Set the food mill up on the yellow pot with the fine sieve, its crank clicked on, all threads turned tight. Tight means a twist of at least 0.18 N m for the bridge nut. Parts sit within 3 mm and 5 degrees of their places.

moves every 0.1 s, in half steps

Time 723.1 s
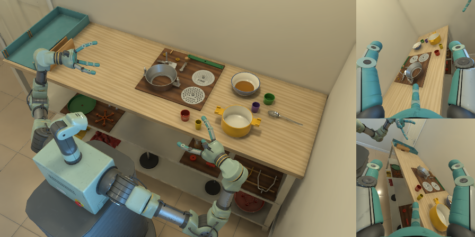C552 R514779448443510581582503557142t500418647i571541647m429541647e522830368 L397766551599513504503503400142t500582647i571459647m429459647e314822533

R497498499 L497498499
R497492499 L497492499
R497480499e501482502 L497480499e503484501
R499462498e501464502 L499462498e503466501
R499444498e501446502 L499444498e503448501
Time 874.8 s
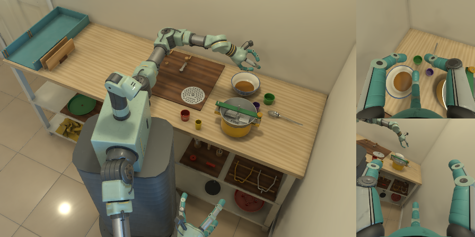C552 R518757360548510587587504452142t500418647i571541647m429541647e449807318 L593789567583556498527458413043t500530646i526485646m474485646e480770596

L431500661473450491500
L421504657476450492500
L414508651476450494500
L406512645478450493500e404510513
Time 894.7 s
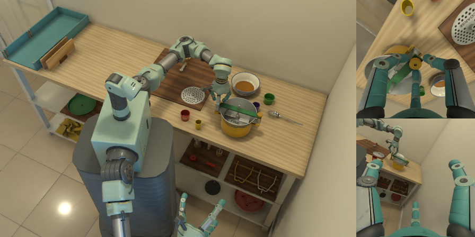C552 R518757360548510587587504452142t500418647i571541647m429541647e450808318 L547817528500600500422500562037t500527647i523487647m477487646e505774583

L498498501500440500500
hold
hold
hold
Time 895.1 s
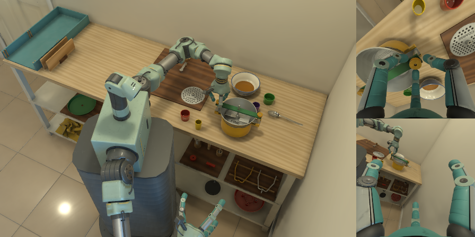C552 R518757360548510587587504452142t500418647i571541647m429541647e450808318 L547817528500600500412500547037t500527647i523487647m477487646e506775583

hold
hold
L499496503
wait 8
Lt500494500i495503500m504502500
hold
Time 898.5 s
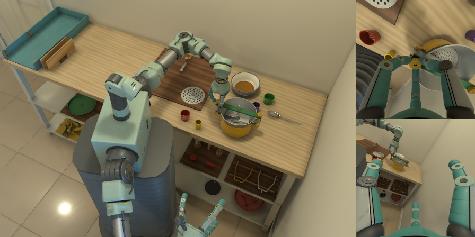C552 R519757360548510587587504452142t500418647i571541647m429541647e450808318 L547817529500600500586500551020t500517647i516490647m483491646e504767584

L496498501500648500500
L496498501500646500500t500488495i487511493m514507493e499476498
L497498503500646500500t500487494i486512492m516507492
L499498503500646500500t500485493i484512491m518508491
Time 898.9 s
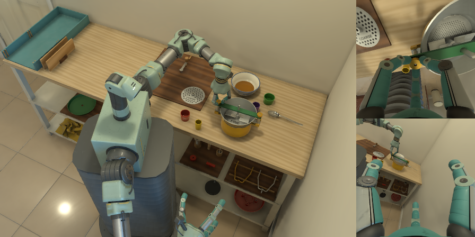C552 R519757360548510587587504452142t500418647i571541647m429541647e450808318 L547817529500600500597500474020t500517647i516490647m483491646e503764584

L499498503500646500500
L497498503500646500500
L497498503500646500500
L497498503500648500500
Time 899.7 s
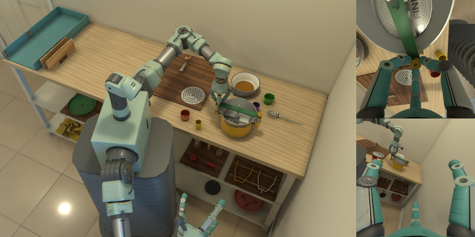C552 R518757359548510587587504452142t500418647i571541647m429541647e450808318 L547817529500600500473500404020t500517647i516491647m484491646e503760584

L499500503500646500500
L500498504500646500500
L500498504500646500500
L500498504500646500500e500480496
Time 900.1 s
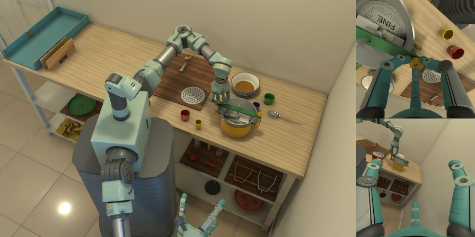C552 R518757359548510587587504452142t500418647i571541647m429541647e450808318 L547817529500600500413500451020t500517647i516491647m484491646e502758584

L499500503500648500500
L499500503500624500500
L499500503500582500500
hold
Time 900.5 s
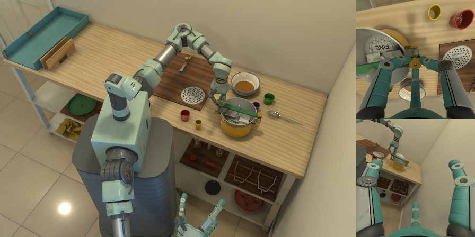C552 R518757359548510587587504452142t500418647i571541647m429541647e450807318 L547817529500600500401500511020t500517647i516491647m485491646e502756583

hold
Lm516509491
hold
Lt500489495i487509494m512507494
Lt500496498i495503498m504502498
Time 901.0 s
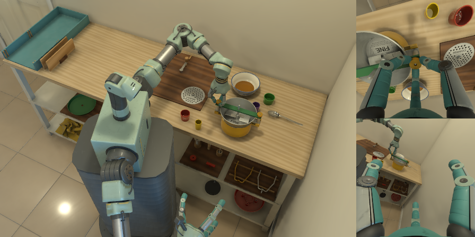C552 R518757359548510587587504452142t500418647i571541647m429541647e450807318 L547817529499600500401499515020t500517647i517491647m484491646e502756583

Lt500501500i501500500m500499500
Lt500502500i502499500m498499500
Lt500503500i502499500m497498500
Lt500503500i503498500m496498500
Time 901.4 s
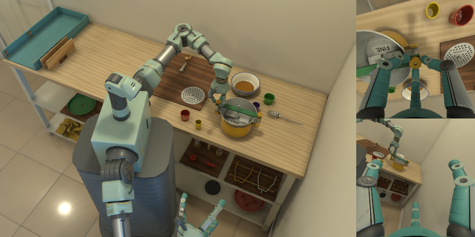C552 R518757360548510587587504452142t500418647i571541647m429541647e450807318 L547817529500600500401500514026t500521648i520489648m482489646e502756583

Lt500508499i505496499m494497500
Lt500506499i504497499m496498500
Lt500504499i502498499
hold
L498496501500494500500m499500500
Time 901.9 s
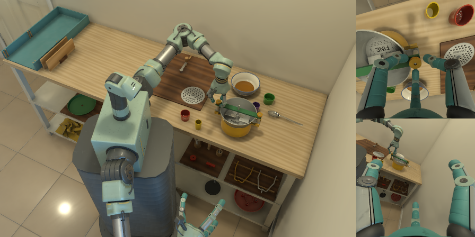C552 R518757360548510587587504452142t500418647i571541647m429541647e450807318 L547817529500600500401500514037t500527646i523486647m478487646e502756583

L498496501500456500500t500499500
L498498501500414500500
L498498501500378500500
L499498503500362500500
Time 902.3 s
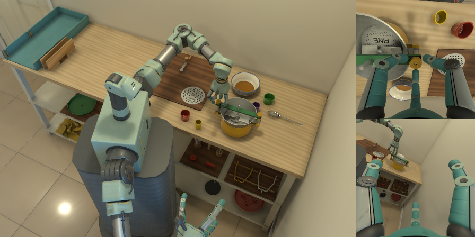C552 R518757360548510587587504452142t500418647i571541647m429541647e450808318 L547817529499600500402499480037t500526646i523486647m477487646e502757583

L499498503500356500500
L499498503500354500500
L498498501500352500500
L498498501502352499500
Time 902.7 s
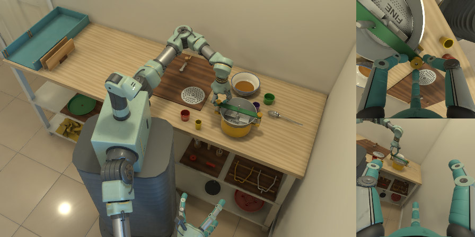C552 R518757360548510587587504452142t500418647i571541647m429541647e450808318 L547817529499600499444499417037t500526646i523486647m477487646e503759584

L498498501502352499500e506508498
L496498501500354500500
L498498501499354498500
L496498501500354500500
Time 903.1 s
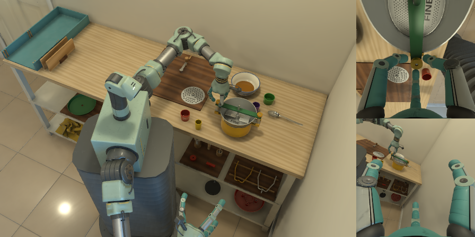C552 R518757360548510587587504452142t500418647i571541647m429541647e450807318 L547817529500600500520500402037t500526646i523486647m477487646e503761584

L498498501500354500500
L498498501500354500500
L498498501500354500500
L498498501500354500500
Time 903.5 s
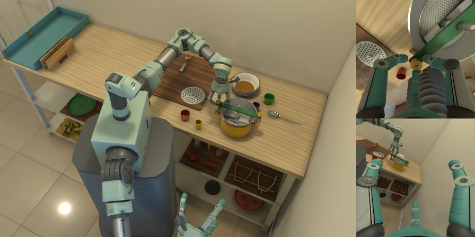C552 R518757360548510587587504452142t500418647i571541647m429541647e450807318 L547817529500600500584500445037t500526646i523486647m477487646e503764584

L498498501500354500500
L498498501500352500500
L498498501500352500500e507510495
L496498501500352500500
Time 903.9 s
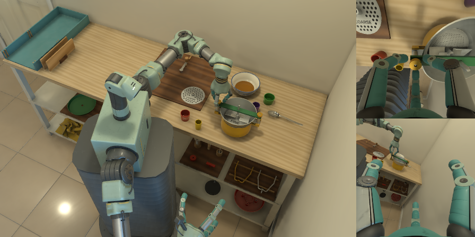C552 R518757360548510587587504452142t500418647i571541647m429541647e450807318 L547817529500600500598500522037t500526646i523486647m477487646e503766584

L498498501500354500500
L498498501500354500500
L498498501500354500500
L498498501500354500500
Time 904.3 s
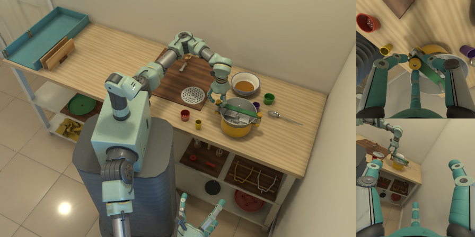C552 R518757360548510587587504452142t500418647i571541647m429541647e450807318 L547817529500600500553500585037t500526646i523486647m477487646e504768584

L498498501500354500500
L498498501500354500500
L498498501500354500500
L496498501500354500500
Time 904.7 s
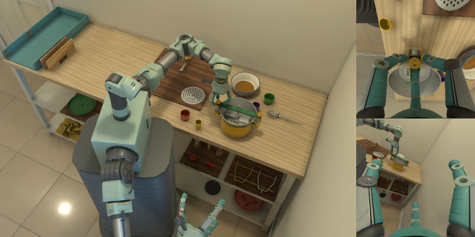C552 R518757360548510587587504452142t500418647i571541647m429541647e450807318 L547817529500600500478500597037t500526646i523486647m477487646e505771584

L498498501500354500500
L498498501500360500500
L498498501500396500500
hold
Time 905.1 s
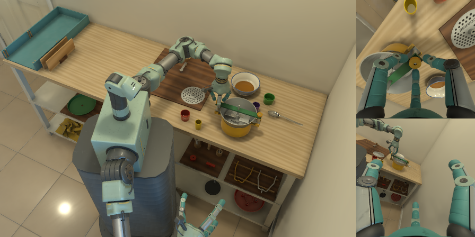C552 R518757360548510587587504452142t500418647i571541647m429541647e450807318 L547817529500600500417500556037t500526646i523486647m477487646e505775583

L498498501500476500500
hold
hold
hold
Lt500495500i496503500m504502500
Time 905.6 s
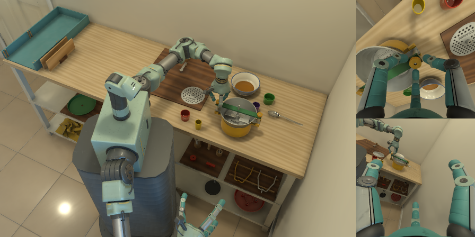C552 R518757360548510587587504452142t500418647i571541647m429541647e450807318 L547817529500600500412500547037t500526646i523486647m477487646e505775583

hold
Li496503500m504502500
Lt500495500i495503500m504502500
Li495502500m504502500
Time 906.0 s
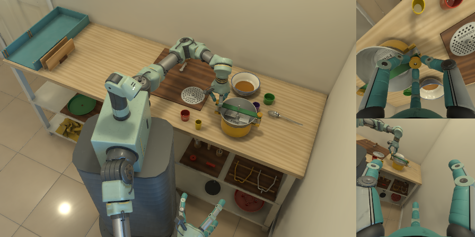C552 R518757360548510587587504452142t500418647i571541647m429541647e450807318 L547817529500600500412500547027t500521646i519489647m481489646e505775583

Lt500495500i495503500m504502500
Lt500501500i500500499m504502500
L499498503m504502500
Lt500495498i494504497m503502498
Lt500489496i488507495m508504496
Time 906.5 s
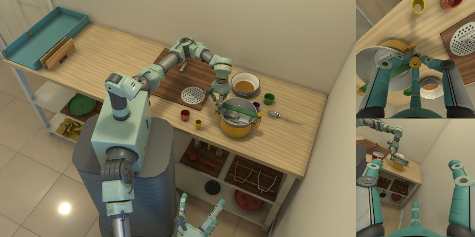C552 R519757360548510587587504452142t500418647i571541647m429541647e450807318 L547817529500600500412500547022t500520647i518490647m485491646e505775583

Lt500488496i485509494m511506494
hold
L498498501500524500500
L498498501500566500500i485508493
L498498501500606500500
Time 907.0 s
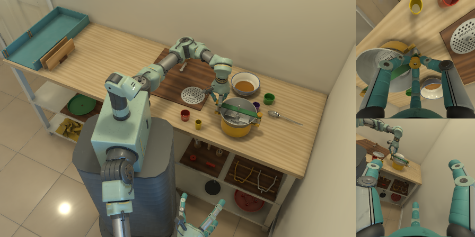C552 R518757360548510587587504452142t500418647i571541647m429541647e450807318 L547817529500600500417499556020t500518647i516489647m485492646e505775583

Re500500500 L498498501500632500500e497474503
L498498501500642500500
L499498503500646500500i487510493m512504494
L499498503500646500500
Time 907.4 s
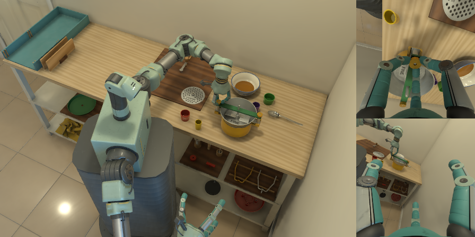C552 R518757360548510587587504452142t500418647i571541647m429541647e450807318 L547817529500600501476499597020t500518647i516489647m485492646e505771583

L497498503500646500500
L496498501500646500500
L496500501500646500500t500490495i486512492m515505493
L496498501500646500500t500489495i485513491m517506492
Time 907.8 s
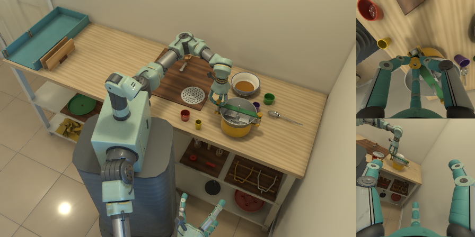C552 R519757359548510587587504452142t500418647i571541647m429541647e450807318 L547817529500600500552499586020t500517647i515489647m484492646e504768584

L497498503500646500500t500487494i483514490m518507491
L497498503500648500500i483514489
L497500503500648500500m518506490
L497498503500648500500m518506491
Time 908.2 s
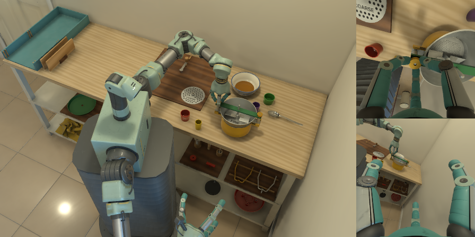C552 R518757359548510587587504452142t500418647i571541647m429541647e450807318 L547817529500600500597500523019t500517647i515489647m485492646e504766584

L499498503500646500500
L499498503500646500500m517504492
L498500501500646500500e499478498
L498500501500646500500
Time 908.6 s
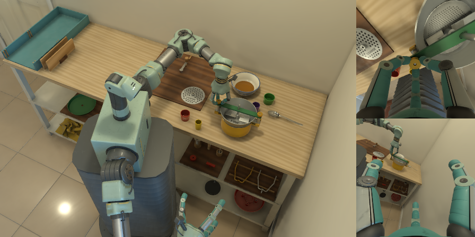C552 R518757360548510587587504452142t500418647i571541647m429541647e450807318 L547817529500600500585500447019t500517647i516489647m485492646e503764584

L498500501500646500500
L501498502500646500500
L501498502500648500500
L501498502500648500500
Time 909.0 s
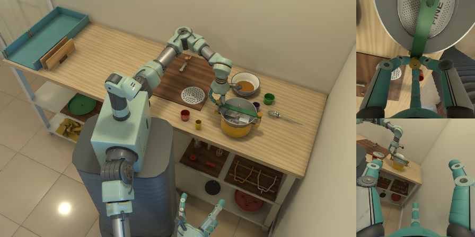C552 R518757360548510587587504452142t500418647i571541647m429541647e450807318 L547818529500600500523500403019t500517647i516489647m485491646e503761584

L501500502500648500500
L501500502500646500500
L501500502500646500500
L501498502499646498500t499487494i483514489m518504491
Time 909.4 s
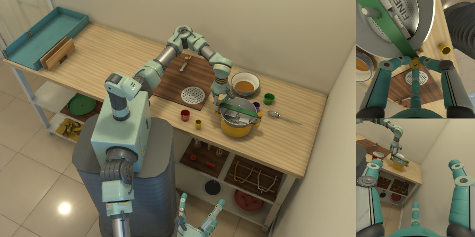C552 R518757359548510587587504452142t500418647i571541647m429541647e450807318 L547818529499600500447500415019t500517647i516489647m485492646e503759584

L501498502499648498500
L501498502500648500500
L500498500500648500500
L500498500500624500500
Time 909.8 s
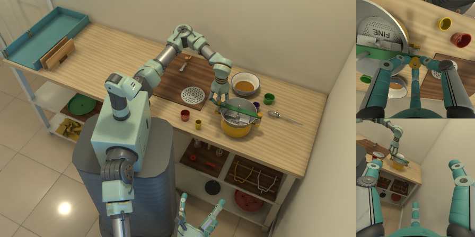C552 R518757360548510587587504452142t500418647i571541647m429541647e450807318 L547818529500600500402500479019t500517647i516490647m486491646e503757583

L500498500500582500500
hold
Lt499489495i484512491m515503494
Lt499491496i486511492m513501495
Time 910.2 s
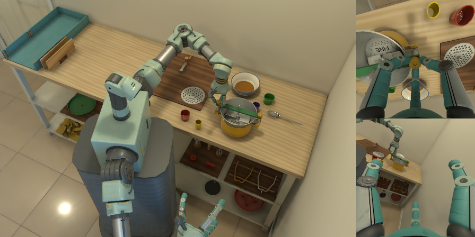C552 R518757360548510587587503452142t500418647i571541647m429541647e450807318 L547818529500600500401500514020t500517647i516490647m486491646e503756583

Lt499490495i485511491m514502494
Lt499492496i488509493m511503495
Lt500497499i496503498m504501499
Lt500501500i501500500m499500500
Lt500502500i502499500m498499500
Lt500503500i503499500m497498500
Lt500504500i503498500m497497500
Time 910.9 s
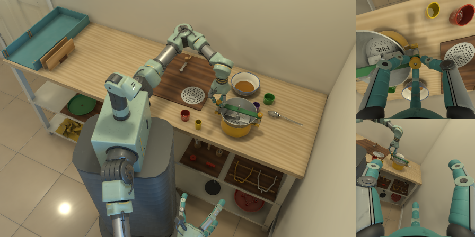C552 R519757360548510587587504452142t500418647i571541647m429541647e450807318 L547818529500600500401500515026t500521647i519488647m483490646e503756583

Lt500507500i505498500m494496500
Lt500505500
hold
hold
